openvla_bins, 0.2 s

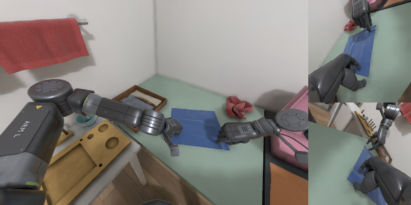R 318 183 465, -4 63 78, -100 -7 1, 23, tips 15 21 124, 16 74 125, 7 44 74, -10 40 66, -21 39 59. L 86 168 490, -1 70 72, -86 37 -37, 23, tips 15 -20 124, 15 -74 126, 7 -43 75, -10 -41 66, -22 -39 59. Base. Head 12 32. Camera 1261, -4 -75 -66

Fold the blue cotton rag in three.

127 119 120 128 128 128 63 128 128 128 128 128 128 128 128 128 128 128 128 128 128 128 125 120 120 128 128 128 62 128 128 128 128 128 128 128 128 128 128 128 128 128 128 128 128 128 128 128 128
